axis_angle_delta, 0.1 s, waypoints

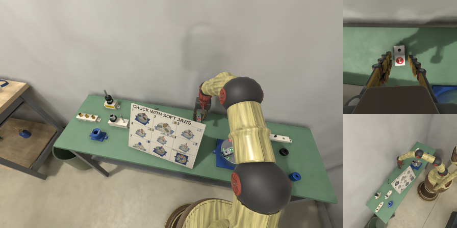R 689 147 41, 0 1 -100, 7 -100 -1, 48. Base. Camera 53 209 921, 57 12 -81, 21 -98 0

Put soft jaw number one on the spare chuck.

position: 0.1 0.0 -1.0; rotation: 0.04 -0.20 -0.98 0.9
base: 0.0 0.0 0.0
